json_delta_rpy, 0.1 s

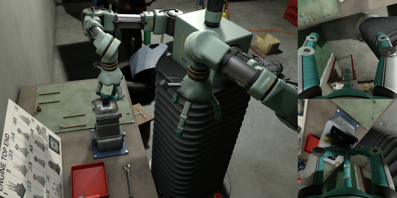R 437 -67 229, -1 0 -100, -97 24 1, 8, tips 0 -12 132, 10 7 132, -10 5 132. L 339 302 386, 0 0 -100, 0 -100 0, 142, tips 0 82 147, 71 -41 147, -71 -41 147. Base. Camera 790 778 971, -41 -66 -63, -86 51 3

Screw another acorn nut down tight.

{"right": {"position": {"x": -0.1, "y": -0.1, "z": 2.1}, "grip": 0.06, "thumb": {"thumb_x": 0.0, "thumb_y": -1.1, "thumb_z": 0.1}, "index": {"index_x": 1.0, "index_y": 0.9, "index_z": -0.9}, "middle": {"middle_x": -1.0, "middle_y": 0.9, "middle_z": -0.9}}}
